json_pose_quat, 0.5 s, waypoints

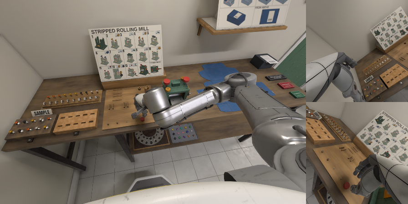R 479 -7 81, 0 0 -100, 93 36 0, 30, tips 15 28 135, 25 74 136, 7 74 136, -11 43 72. L 435 517 445, 0 0 -100, -100 0 0, 104, tips 9 10 133, 25 -112 135, 6 -113 135, -11 -113 131. Base. Head -9 51. Camera 129 -10 600, 61 -10 -78, -16 -99 0
{"right": {"position": [0.479, -0.007, 0.081], "rotation": [0.002, -0.568, -0.823, 0.000], "gripper": 0.030, "thumb": [0.015, 0.028, 0.135], "index": [0.025, 0.074, 0.136], "middle": [0.007, 0.074, 0.136], "ring": [-0.011, 0.043, 0.072]}, "left": {"position": [0.435, 0.517, 0.445], "rotation": [0.001, 0.707, -0.707, 0.000], "gripper": 0.104, "thumb": [0.009, 0.010, 0.133], "index": [0.025, -0.112, 0.135], "middle": [0.006, -0.113, 0.135], "ring": [-0.011, -0.113, 0.131]}, "base": [0.000, 0.000, 0.000], "head": [-0.158, 0.896]}

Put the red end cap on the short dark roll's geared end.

{"right": {"position": [0.479, -0.006, 0.017], "rotation": [0.001, -0.568, -0.823, 0.001], "gripper": 0.029, "thumb": [0.015, 0.028, 0.134], "index": [0.025, 0.073, 0.136], "middle": [0.007, 0.073, 0.135], "ring": [-0.011, 0.043, 0.071]}}
